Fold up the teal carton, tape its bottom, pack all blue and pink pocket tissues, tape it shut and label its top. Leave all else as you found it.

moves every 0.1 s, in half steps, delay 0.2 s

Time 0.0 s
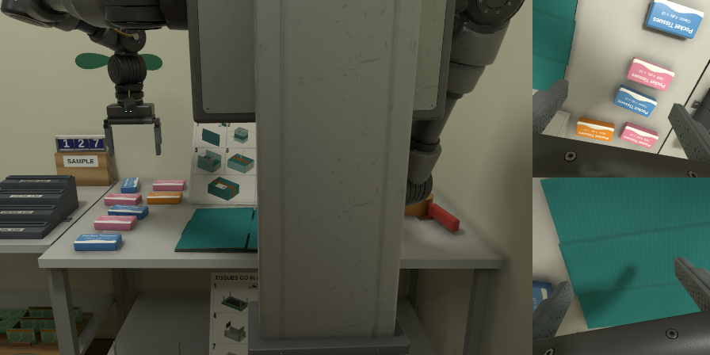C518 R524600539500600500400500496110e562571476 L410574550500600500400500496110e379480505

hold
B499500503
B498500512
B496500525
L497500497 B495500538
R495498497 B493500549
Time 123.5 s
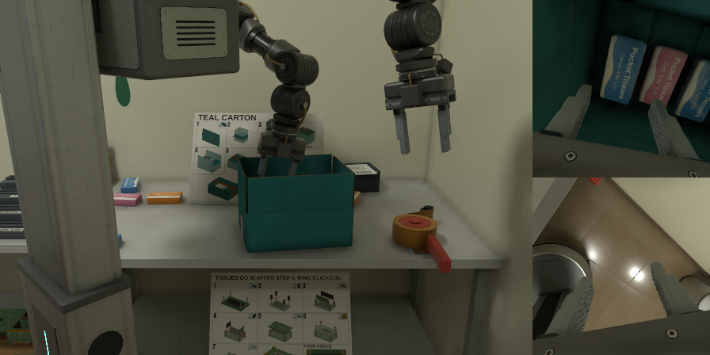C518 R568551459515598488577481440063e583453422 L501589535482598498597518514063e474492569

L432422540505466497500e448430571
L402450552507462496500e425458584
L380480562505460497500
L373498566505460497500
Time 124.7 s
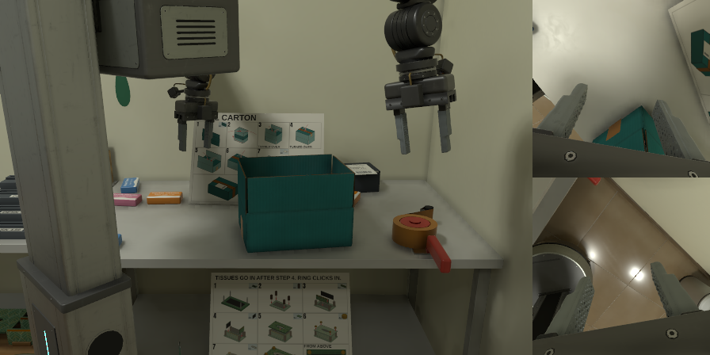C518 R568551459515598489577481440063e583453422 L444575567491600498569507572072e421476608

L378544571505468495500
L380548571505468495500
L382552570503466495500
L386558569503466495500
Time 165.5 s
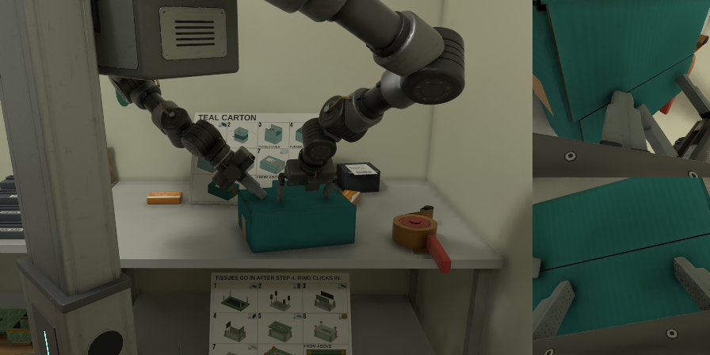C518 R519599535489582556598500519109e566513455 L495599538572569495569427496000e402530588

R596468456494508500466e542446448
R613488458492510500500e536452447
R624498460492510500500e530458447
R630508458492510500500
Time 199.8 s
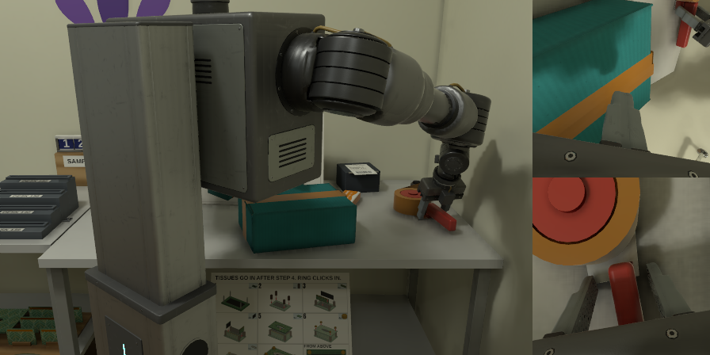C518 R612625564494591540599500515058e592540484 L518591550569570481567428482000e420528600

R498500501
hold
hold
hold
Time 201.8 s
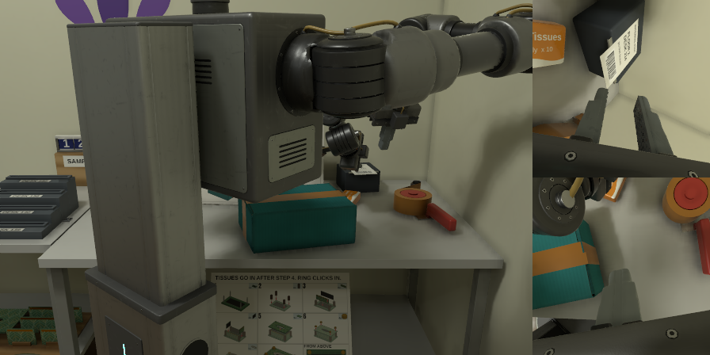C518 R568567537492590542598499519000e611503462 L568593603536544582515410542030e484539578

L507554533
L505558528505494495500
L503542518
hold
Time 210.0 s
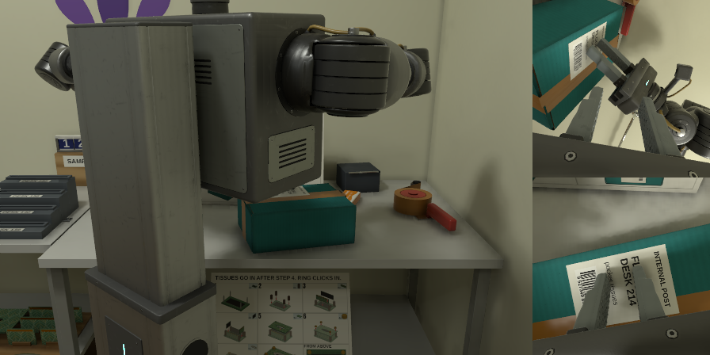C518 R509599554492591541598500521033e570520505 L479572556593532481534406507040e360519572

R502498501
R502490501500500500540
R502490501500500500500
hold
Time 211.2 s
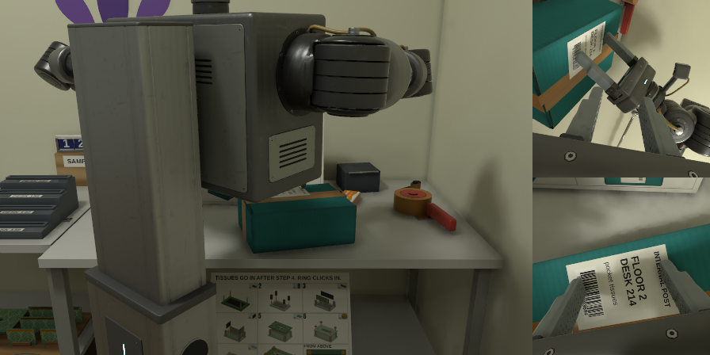C518 R509599555491591541598500520082e570521505 L479572556593532481534406507040e360519572

R502462493
R503426489
R503400487e502414501
R502402485e499396496
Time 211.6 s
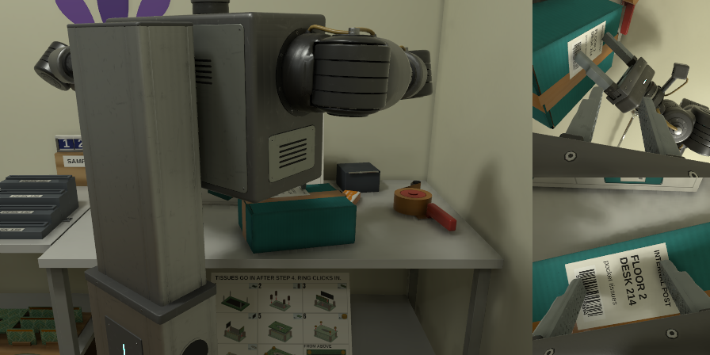C518 R509598554491591541598500520082e570520505 L479573556593532481534406507040e360519572

R501412489e496398493
R502430491
R500452494
R501470496
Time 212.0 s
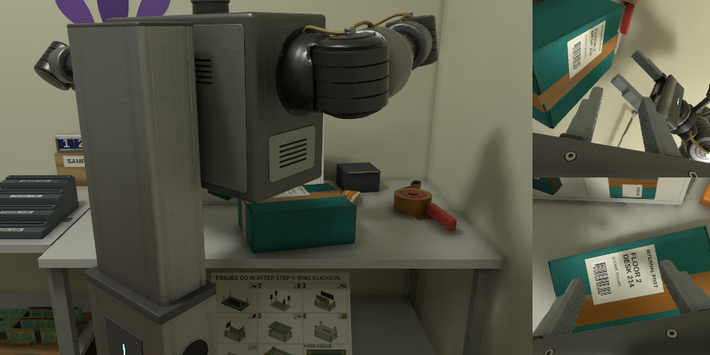C518 R510579552491590542598500520082e571501504 L479572556593532481534406507040e360519572

hold
hold
hold
R500500500
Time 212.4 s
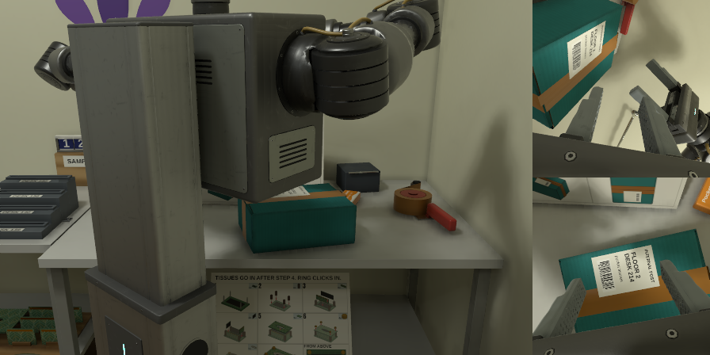C518 R510572551491591542598500520082e571495503 L479572556593532481534406507040e360519572

hold
hold
hold
hold
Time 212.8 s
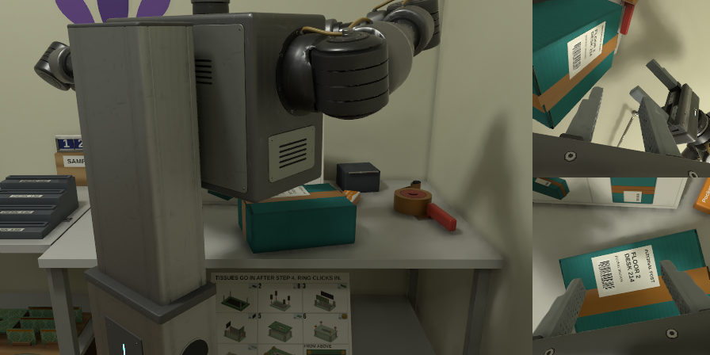C518 R510572551491591541598500520082e571495503 L479572556593532481534406507040e360519572

hold
hold
hold
hold
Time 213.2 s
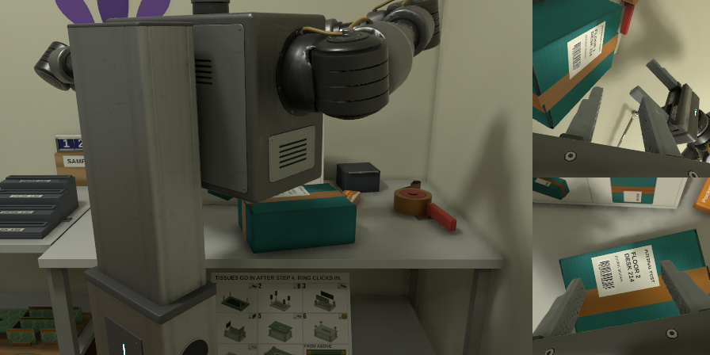C518 R510572551491591541598500520082e571495503 L479572556593532481534406507040e360519572

hold
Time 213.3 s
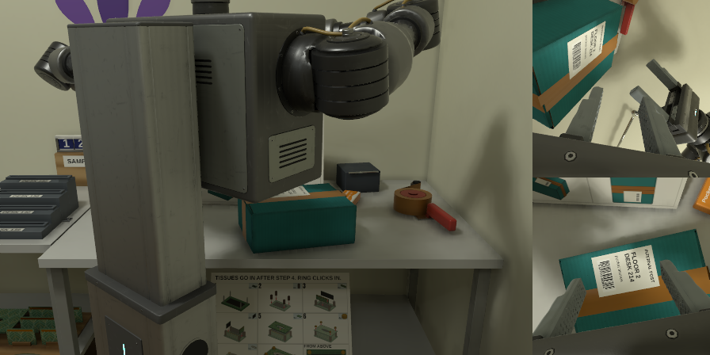C518 R510572551491591541598500520082e571495503 L479572556593532481534406507040e360519572

hold
hold
hold
hold
hold
hold
hold
hold
hold
R502498499
hold
hold
R500500500
done
